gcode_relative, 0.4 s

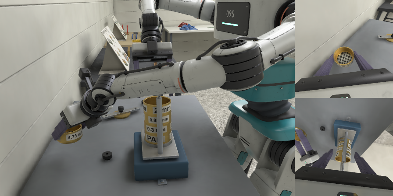R 416 49 202, 12 64 -76, -98 18 0, 89. L 685 41 108, 44 -63 -64, -82 -57 0, 79. Base. Camera 612 837 473, -20 -92 -34, -97 23 -4

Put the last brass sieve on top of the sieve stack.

T1 G91 G1 X7.5 Y-87.9 Z-10.1 A-3.2 B0.5 C-7.2 S49.0
T2 G91 G1 X-39.7 Y27.2 Z72.6 A-0.3 B0.1 C-7.1 S69.0
